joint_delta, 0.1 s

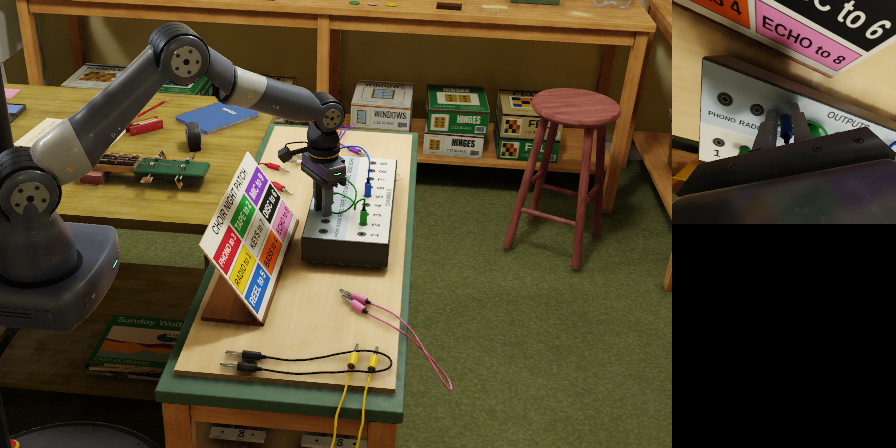R joints -33 60 53 0 66 -6, 564 322 89, 0 0 -100, -63 78 -1, 21. Torso joints 530. Base. Camera 772 -1329 998, -9 86 -49, 99 12 2

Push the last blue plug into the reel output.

R498515472499512502500 B500500500
